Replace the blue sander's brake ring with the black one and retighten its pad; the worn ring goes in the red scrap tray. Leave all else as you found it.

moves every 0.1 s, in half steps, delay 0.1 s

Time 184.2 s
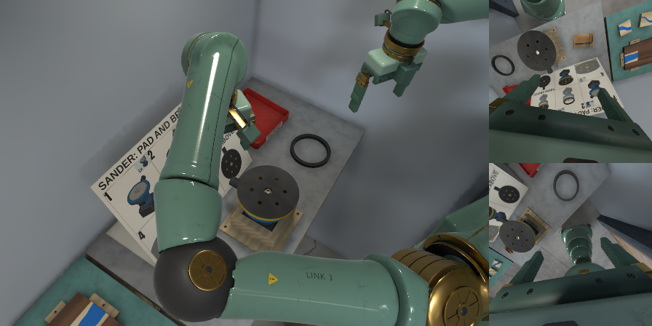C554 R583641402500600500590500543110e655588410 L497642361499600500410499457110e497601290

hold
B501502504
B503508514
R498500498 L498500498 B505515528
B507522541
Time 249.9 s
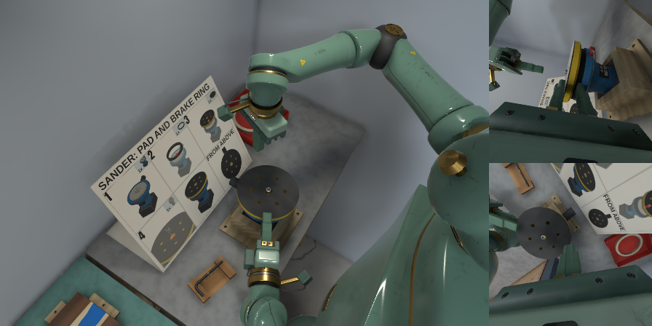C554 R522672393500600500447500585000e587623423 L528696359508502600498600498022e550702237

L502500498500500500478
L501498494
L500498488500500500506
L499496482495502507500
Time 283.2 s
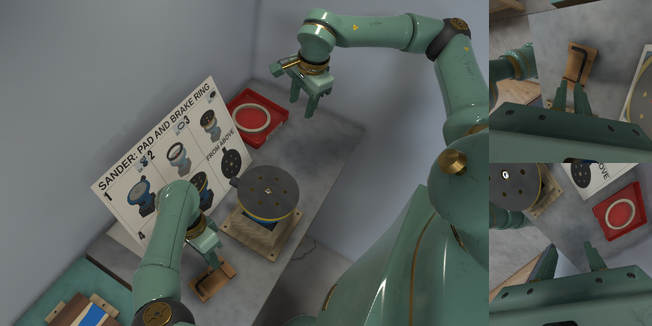C554 R549667420500600500447500585050e620620427 L497714337532591474438541567025e481642283

L517410471498500498500
L514430477
L510454486
L505478493
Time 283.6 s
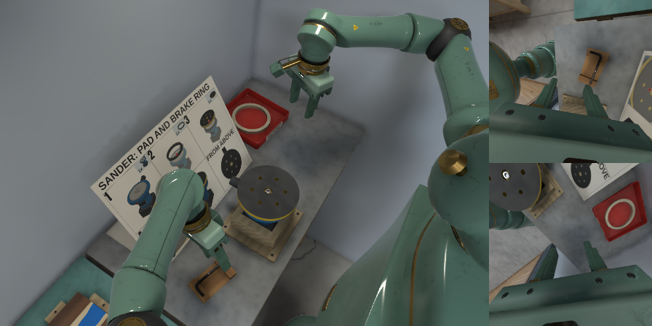C554 R549667420500600500447500585050e620620427 L500699333533591474438542567050e476632277

hold
hold
hold
hold
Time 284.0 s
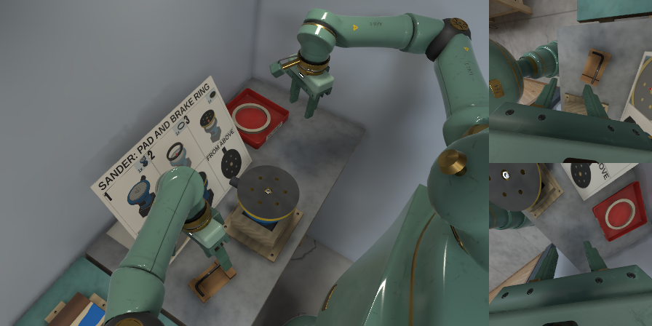C554 R549667420500600500447500585050e620620427 L500698332533590473438542566050e476631277

hold
hold
hold
hold
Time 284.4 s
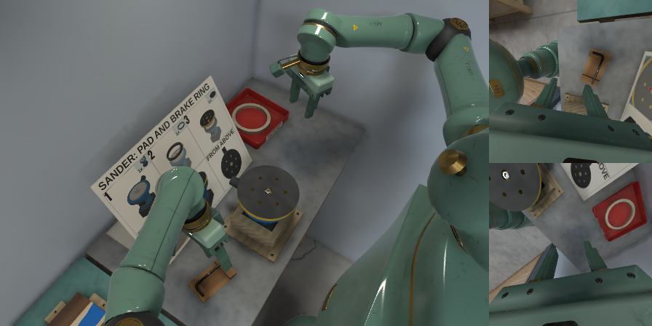C554 R549667420500600500447500585050e620620427 L500698332533590473438542566050e476631277

hold
hold
hold
hold
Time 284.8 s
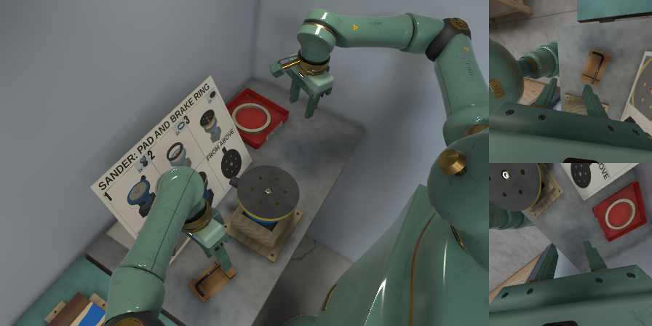C554 R549667420500600500447500585050e620620427 L500698332533590473438542566050e476631277

done
